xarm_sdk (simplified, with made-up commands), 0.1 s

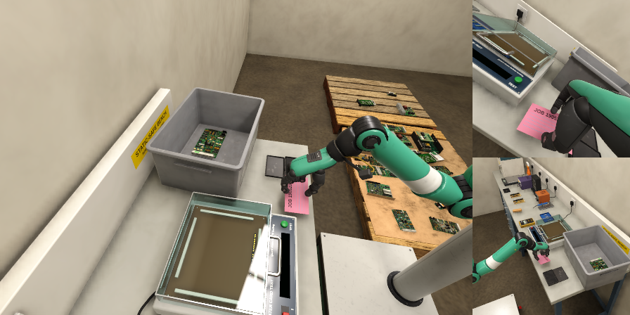R 526 11 63, 0 0 -100, 100 5 0, 30, tips 22 24 153, 22 93 154, 9 55 79. Camera 672 499 652, 9 -71 -70, -99 -16 4
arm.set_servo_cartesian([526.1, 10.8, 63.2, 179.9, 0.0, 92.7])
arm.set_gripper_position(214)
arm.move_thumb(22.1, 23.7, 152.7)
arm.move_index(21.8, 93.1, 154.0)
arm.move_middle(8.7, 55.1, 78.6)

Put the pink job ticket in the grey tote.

arm.set_servo_cartesian([529.0, 9.1, 70.0, 179.2, 0.1, 92.7])
arm.set_gripper_position(105)
arm.move_thumb(22.3, 27.9, 152.2)
arm.move_index(22.1, 89.9, 153.6)
arm.move_middle(8.7, 55.1, 78.5)
